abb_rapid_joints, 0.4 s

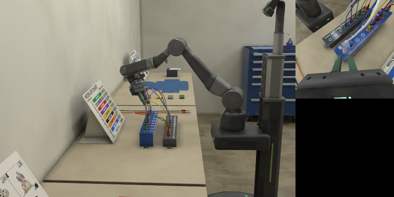R joints 13 55 52 19 108 -152, 572 -113 930, -48 42 -77, 66 75 0, 20. Torso joints 406. Base. Camera 380 1945 1487, 8 -96 -25, -100 -8 -2
MoveAbsJ [13.1,54.9,51.9,18.7,108.4,-151.6], vmax, fine, tool0;
g_MoveTo 19.6;
Set_torso [406.4];
Set_base [0.0,0.0,0.0];

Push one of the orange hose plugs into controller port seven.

MoveAbsJ [15.3,53.3,46.7,19.2,108.2,-125.1], vmax, fine, tool0;
g_MoveTo 27.6;
Set_base [0.0,-0.1,0.0];
